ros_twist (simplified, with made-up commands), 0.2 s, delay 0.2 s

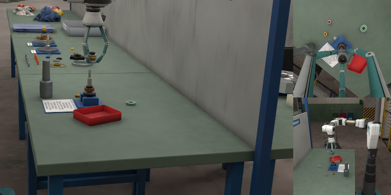R 468 -2 198, 0 0 -100, 23 -97 0, 31, tips 0 -21 198, 20 11 199, -19 11 199. Base. Camera -57 -1966 610, 36 89 -27, 93 -36 5

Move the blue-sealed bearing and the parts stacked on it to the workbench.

twist: {linear: {x: 0.174, y: 0.111, z: -0.052}, angular: {x: 0.00, y: 0.00, z: 0.00}}
gripper: {position: 0.016}
thumb: {thumb_x: 0.000, thumb_y: 0.000, thumb_z: 0.000}
index: {index_x: 0.000, index_y: 0.000, index_z: 0.000}
middle: {middle_x: 0.000, middle_y: 0.000, middle_z: 0.000}
cmd_vel: {linear: {x: 0.000, y: 0.000}, angular: {z: 0.00}}
